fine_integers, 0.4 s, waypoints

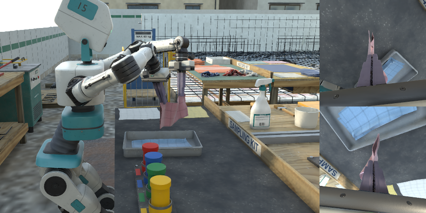R 417 -112 194, 31 27 -91, -79 61 -9, 2. L 529 20 196, -3 -20 -98, 72 -68 12, 2. Base. Camera 180 -1650 558, 14 96 -24, 99 -14 0
41734,-11186,19359,-12249,24416,1442,208,52894,2041,19627,27268,11613,-1652,206,0,0,0

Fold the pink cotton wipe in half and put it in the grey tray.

37992,-13074,19447,-10328,25212,185,0,51843,-2054,19630,27609,9213,-1238,0,-4,-1,2
